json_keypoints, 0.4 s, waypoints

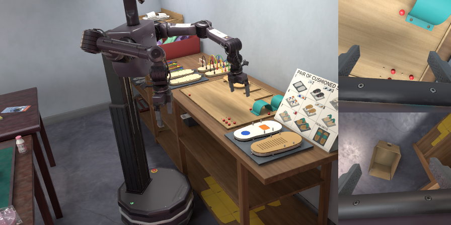R 387 -474 267, 0 0 -100, 0 100 0, 110. L 599 118 143, 8 11 -99, 84 -54 0, 110. Base. Camera 1002 -1774 953, -38 83 -42, 93 36 -13
{"right": {"points": [386.8, -473.5, 387.2, 386.7, -538.7, 267.3, 386.7, -408.7, 267.1]}, "left": {"points": [589.4, 104.0, 262.1, 653.2, 82.3, 143.5, 544.0, 152.9, 143.1]}, "base": [0.0, 0.0, 0.000]}

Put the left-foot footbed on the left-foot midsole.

{"right": {"points": [388.7, -474.9, 385.9, 388.5, -539.9, 265.9, 388.5, -409.9, 265.9]}, "left": {"points": [591.2, 102.5, 261.1, 654.8, 81.0, 142.3, 545.7, 151.7, 142.2]}, "base": [-19.4, 15.2, 0.030]}
